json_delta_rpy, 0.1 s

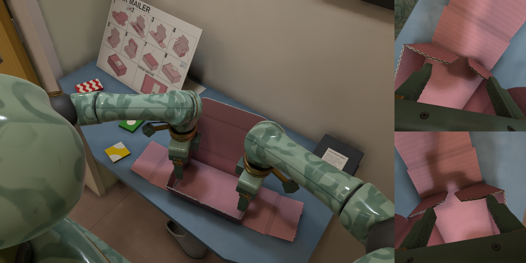R 478 -108 81, 2 1 -100, -100 -4 -2, 79. L 475 90 74, 3 0 -100, 94 35 2, 85. Base. Camera 50 -194 761, 58 34 -74, 53 -85 3

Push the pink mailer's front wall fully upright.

{"right": {"position": {"x": 1.1, "y": -0.4, "z": -1.5}, "rotation": {"roll": 0.0, "pitch": 0.4, "yaw": 0.0}, "grip": 0.70}, "left": {"position": {"x": -0.1, "y": 0.7, "z": 1.0}, "rotation": {"roll": -0.2, "pitch": 0.0, "yaw": 0.3}}}
